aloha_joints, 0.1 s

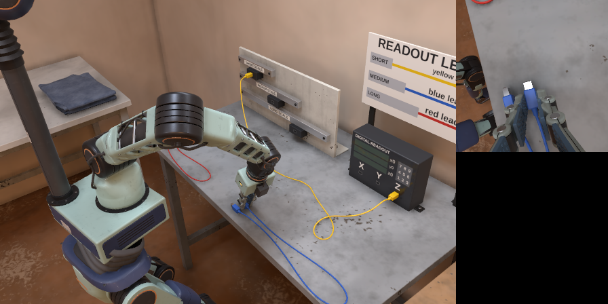R joints 93 54 57 123 -34 40 -89, 341 -173 28, 12 41 -90, 96 -29 0, 16. Torso joints 345. Base. Camera -382 -889 919, 56 60 -56, 69 -72 -8
[1.619, 0.948, 0.990, 2.140, -0.588, 0.701, -1.555, 0.12, 0.345, 0.000, 0.000, 0.000]

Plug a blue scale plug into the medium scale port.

[1.629, 0.931, 1.009, 2.140, -0.567, 0.721, -1.551, 0.00, 0.345, 0.000, 0.000, 0.000]
